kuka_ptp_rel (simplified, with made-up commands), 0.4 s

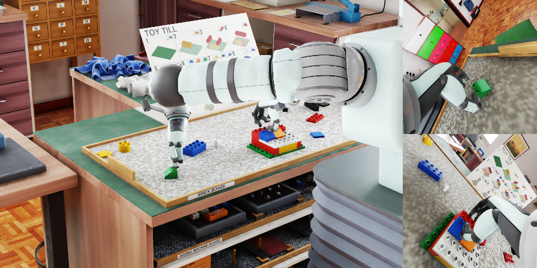R joints 61 27 -68 110 53 -111 118, 468 3 63, 12 1 -99, 99 6 12, 9, tips 14 24 89, 15 55 92, 5 36 62. L joints 70 52 -75 78 146 -142 -112, 457 301 39, -1 0 -100, 87 -49 0, 24, tips 14 -14 90, 13 -65 91, 5 -36 62. Torso joints 256. Camera -785 1135 723, 75 -55 -37, -59 -81 1

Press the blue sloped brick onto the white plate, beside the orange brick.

R: PTP_REL {A1 -0.64, A2 -0.38, A3 -0.90, A4 -1.78, A5 -2.09, A6 2.49, A7 -1.03}
R: GRIP(9.5)
L: PTP_REL {A1 0.04, A2 -0.53, A3 0.02, A4 -1.12, A5 0.00, A6 -0.28, A7 -0.44}
L: GRIP(24.5)
